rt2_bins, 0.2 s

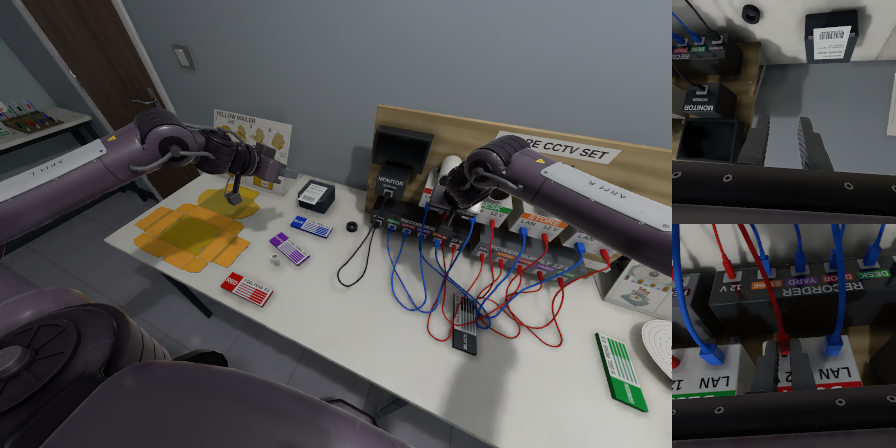R 692 -59 212, 58 -1 -82, 1 100 0, 11. L 551 360 314, 76 -20 -62, 26 97 0, 28. Base. Head 24 46. Camera 129 35 656, 63 28 -72, 41 -91 0

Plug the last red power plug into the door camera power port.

0 133 128 129 128 127 128 255 128 128 128 128 128 128 191 128 128 128 128 128
